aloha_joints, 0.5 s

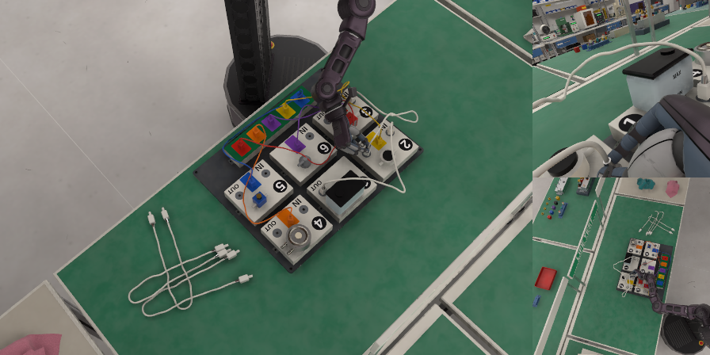R joints 51 25 117 74 10 -55 -24, 331 -677 72, 81 -16 -57, -19 -98 1, 1, tips 15 27 105, 15 44 105, 5 37 60, -9 34 53, -18 33 48. Torso joints 735. Base. Camera 221 -1471 1486, -10 43 -90, 99 12 -5
[0.897, 0.430, 2.040, 1.300, 0.175, -0.962, -0.416, 0.01, 0.015, 0.027, 0.105, 0.015, 0.044, 0.105, 0.005, 0.037, 0.060, -0.009, 0.034, 0.053, -0.018, 0.033, 0.048, 0.735, 0.000, 0.000, 0.000]

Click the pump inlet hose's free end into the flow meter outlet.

[0.901, 0.419, 2.037, 1.320, 0.166, -0.972, -0.412, 0.00, 0.015, 0.027, 0.105, 0.014, 0.045, 0.105, 0.005, 0.037, 0.060, -0.009, 0.034, 0.053, -0.017, 0.033, 0.048, 0.735, 0.000, 0.000, 0.000]
